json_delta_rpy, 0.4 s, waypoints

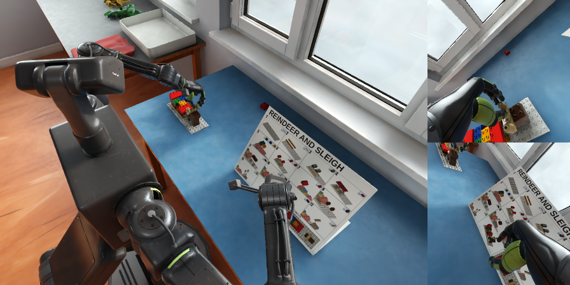R 381 -243 146, 1 -1 -100, 82 57 0, 22, tips 15 21 124, 15 72 125, 6 43 74, -10 40 66, -21 39 60. L 461 311 111, 3 3 -100, -100 1 -3, 16, tips 15 -32 125, 24 -62 125, 6 -62 125, -10 -43 56, -22 -42 51. Base. Camera 32 -482 875, 36 55 -75, 82 -57 -2

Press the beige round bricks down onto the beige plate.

{"right": {"position": {"x": 0.1, "y": 0.0, "z": -0.3}, "rotation": {"roll": 0.1, "pitch": 0.0, "yaw": 0.0}, "thumb": {"thumb_x": 0.1, "thumb_y": 0.7, "thumb_z": 0.0}, "index": {"index_x": -0.1, "index_y": -0.7, "index_z": -0.1}, "middle": {"middle_x": -0.8, "middle_y": 0.1, "middle_z": -0.1}, "ring": {"ring_x": -0.1, "ring_y": 0.0, "ring_z": -0.2}, "little": {"little_x": 0.6, "little_y": 0.1, "little_z": -0.6}}, "left": {"position": {"x": 0.7, "y": 0.0, "z": 3.3}, "rotation": {"roll": 0.0, "pitch": -0.1, "yaw": 0.0}, "grip": 0.22, "thumb": {"thumb_x": 0.1, "thumb_y": 3.1, "thumb_z": 0.0}, "index": {"index_x": 0.1, "index_y": -2.4, "index_z": 0.0}, "middle": {"middle_x": 0.0, "middle_y": -2.4, "middle_z": 0.1}, "ring": {"ring_x": 0.1, "ring_y": 2.6, "ring_z": 6.9}, "little": {"little_x": 0.8, "little_y": 2.5, "little_z": 6.2}}, "base": {"forward": 0.1, "left": 0.0, "turn_left": 0.0}}
